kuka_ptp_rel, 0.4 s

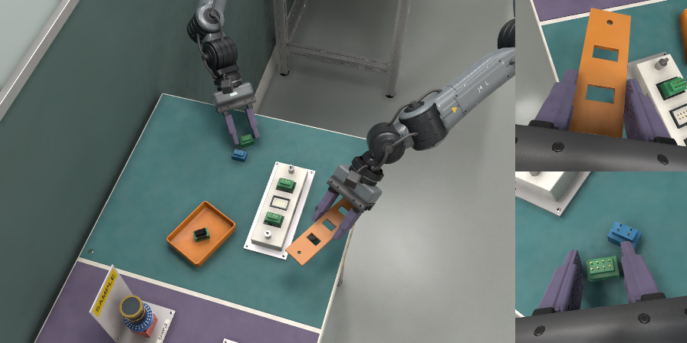R joints -29 28 14 109 -42 -18 -155, 395 -330 31, 66 34 -67, 46 -89 0, 42. L joints 48 7 -65 65 -23 -32 -123, 653 -102 110, 59 -47 -66, -62 -79 1, 49. Torso joints 549. Base. Camera 1259 -64 1302, -51 -15 -85, -15 98 -8

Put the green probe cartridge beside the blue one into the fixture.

R: PTP_REL {A1 0.58, A2 -0.80, A3 0.07, A4 -0.89, A5 -0.33, A6 -0.04, A7 -1.00}
R: GRIP(23.7)
L: PTP_REL {A1 0.00, A2 0.04, A3 0.03, A4 0.08, A5 -0.05, A6 -0.05, A7 0.03}
L: GRIP(38.0)
